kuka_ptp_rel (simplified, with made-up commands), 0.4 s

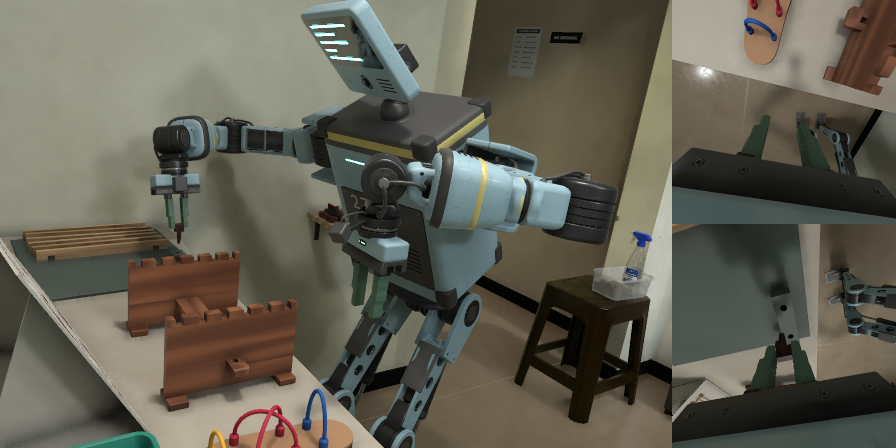R joints 97 75 -69 110 99 -83 133, 448 -363 127, 4 28 -96, -99 15 0, 21. L joints 127 59 -95 107 97 -93 36, 482 314 182, 0 -1 -100, -20 -98 1, 39. Torso joints 419. Base. Camera 1124 865 546, -68 -68 -27, -72 68 10

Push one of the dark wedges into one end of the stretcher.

R: PTP_REL {A1 6.09, A2 -16.57, A3 -1.53, A4 -4.75, A5 -3.45, A6 -3.20, A7 12.91}
R: GRIP(0.0)
L: PTP_REL {A1 0.27, A2 0.05, A3 0.15, A4 0.15, A5 0.11, A6 -0.21, A7 0.12}
SET_torso({t1 -1.3})
